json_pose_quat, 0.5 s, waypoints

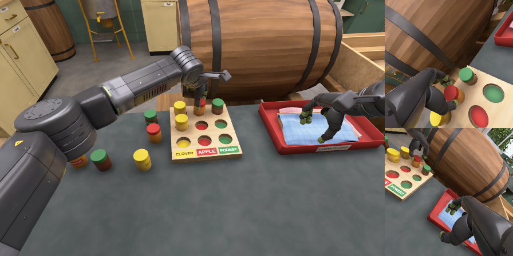R 435 -341 152, 0 0 -100, 100 9 0, 52, tips 14 13 124, 24 79 125, 7 80 125, -10 41 66, -22 40 59. L 651 -62 77, 0 0 -100, -94 34 0, 37, tips 16 -22 125, 24 -73 125, 7 -73 125, -10 -43 56, -22 -42 51. Base. Head -3 42. Camera 118 -7 512, 68 -4 -73, -5 -100 0
{"right": {"position": [0.435, -0.341, 0.152], "rotation": [0.002, -0.674, -0.739, 0.002], "gripper": 0.052, "thumb": [0.014, 0.013, 0.124], "index": [0.024, 0.079, 0.125], "middle": [0.007, 0.080, 0.125], "ring": [-0.010, 0.041, 0.066], "little": [-0.022, 0.040, 0.059]}, "left": {"position": [0.651, -0.062, 0.077], "rotation": [0.001, -0.576, 0.817, 0.001], "gripper": 0.037, "thumb": [0.016, -0.022, 0.125], "index": [0.024, -0.073, 0.125], "middle": [0.007, -0.073, 0.125], "ring": [-0.010, -0.043, 0.056], "little": [-0.022, -0.042, 0.051]}, "base": [0.000, 0.000, 0.000], "head": [-0.052, 0.734]}

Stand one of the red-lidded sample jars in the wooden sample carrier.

{"right": {"rotation": [0.001, -0.670, -0.742, 0.003], "gripper": 0.053, "thumb": [0.015, 0.013, 0.124], "index": [0.024, 0.080, 0.125], "little": [-0.021, 0.039, 0.059]}, "left": {"position": [0.651, -0.062, 0.068], "rotation": [0.000, -0.577, 0.817, -0.001], "gripper": 0.022, "thumb": [0.018, -0.042, 0.120], "index": [0.023, -0.062, 0.123], "middle": [0.006, -0.064, 0.122], "ring": [-0.010, -0.041, 0.057], "little": [-0.021, -0.041, 0.052]}, "base": [0.000, 0.001, 0.000]}
